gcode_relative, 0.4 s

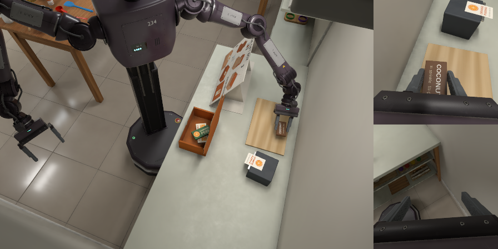R 301 -517 1066, 57 22 -79, 31 -95 -5, 110. L 548 524 861, 56 -42 -72, -60 -80 0, 48. Base. Camera 949 -187 1996, -47 21 -86, 42 91 -1

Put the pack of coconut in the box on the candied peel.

T1 G91 G1 X-0.2 Y0.0 Z0.1
T2 G91 G1 X20.3 Y-63.8 Z61.9 A0.8 B-0.4 C0.8 S43.9
